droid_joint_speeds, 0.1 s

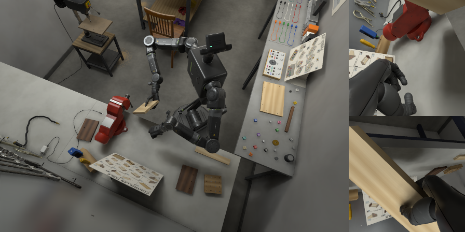R joints 81 36 -103 120 9 -29 -60, 461 52 192, 84 53 8, -31 60 -74, 8, tips 17 41 123, 21 65 125, 5 63 124, -12 61 122, -27 60 109. L joints 38 57 -36 120 47 -77 22, 458 273 138, 8 15 -99, -93 35 -2, 8, tips 17 -30 106, 18 -63 108, 6 -43 74, -10 -40 66, -21 -39 59. Torso joints 375. Base. Camera 455 699 1380, -13 -39 -91, -95 32 -1

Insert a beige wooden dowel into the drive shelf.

[-0.17, 0.24, 0.35, 0.05, 0.09, 0.24, 0.36, 1.00, 0.000, 0.000, 0.000, 0.000, 0.000, 0.000, 0.000, 0.000, 0.000, 0.000, 0.000, 0.000, 0.000, 0.000, 0.000, -0.07, 0.00, 0.03, -0.05, -0.19, 0.03, 0.20, 0.99, 0.010, -0.064, -0.030, 0.019, 0.089, -0.039, 0.000, 0.005, -0.023, 0.002, 0.002, -0.017, -0.003, 0.000, -0.020, 0.000, 0.000, 0.000, 0.00]
